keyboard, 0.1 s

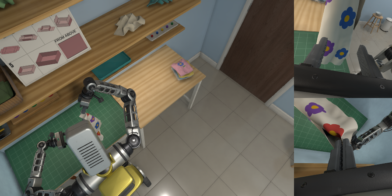R -416 1019 502, -37 84 -39, 6 -40 -92, 2. L -547 1267 432, 88 22 41, 42 0 -91, 57. Base. Camera 2303, -2 86 50, 100 3 0

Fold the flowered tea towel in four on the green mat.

R> s1 i1 q2 j1 x2 L> w2 e1
